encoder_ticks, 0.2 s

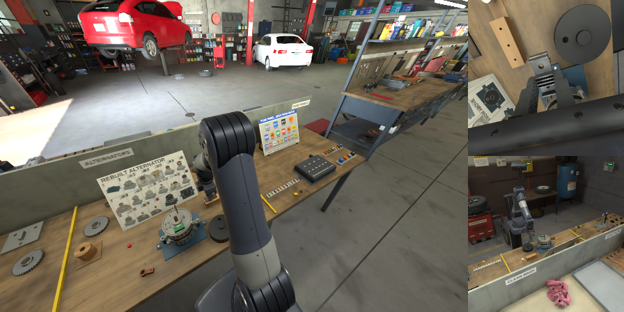R joints 2 36 95 -1 49 -91, 484 -19 186, 0 -1 -100, -100 1 0, 25. Torso joints 584. Base. Camera 15 111 821, 67 -39 -63, -50 -87 0
2075,2456,3128,2040,2609,1008,25,584,0,0,2048

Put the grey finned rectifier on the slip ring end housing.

2005,2440,3101,2049,2654,1067,0,584,0,0,2048
